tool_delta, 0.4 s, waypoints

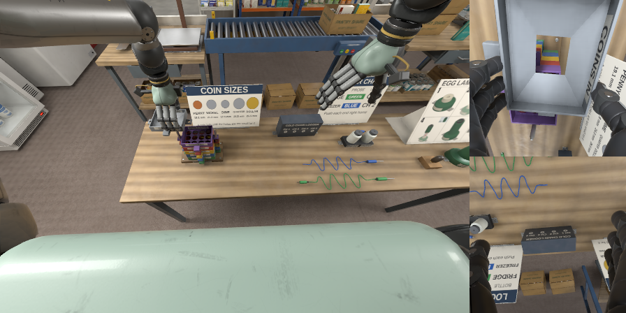R 323 298 372, 0 100 0, -100 0 -4, 126, tips 0 -75 145, 23 74 147, 0 74 147, -23 74 147. L -233 446 447, -1 100 -5, 0 5 100, 90, tips 0 56 145, 23 -52 146, 0 -52 147, -23 -52 147. Base. Camera 1442, 0 86 52, 100 0 0

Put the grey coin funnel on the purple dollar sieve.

R500499501500500500500i500500500m500500500r500500500 L408477499500499494485t500462495i500522499m500521499r500521499 B500500500
